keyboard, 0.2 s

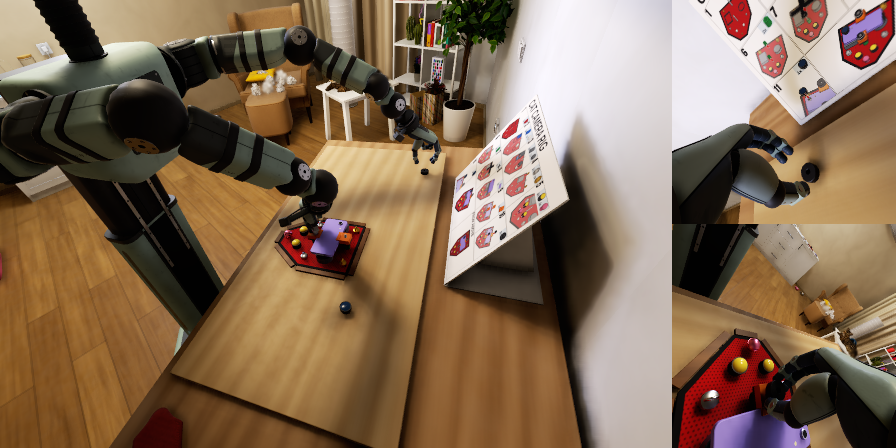R -117 521 578, 0 100 -1, -37 1 93, 16, tips 12 26 104, 20 55 105, 5 54 104, -8 34 53. L 216 526 854, 0 100 0, -100 0 -2, 34, tips 12 -16 105, 20 -63 105, 6 -62 106, -8 -34 55. Base. Camera 590, -8 66 75, 99 11 0

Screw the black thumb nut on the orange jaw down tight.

R> a1 f1 e24 x15 thumb 0 -3 2 middle 0 2 0 ring 0 0 -1 L> x1
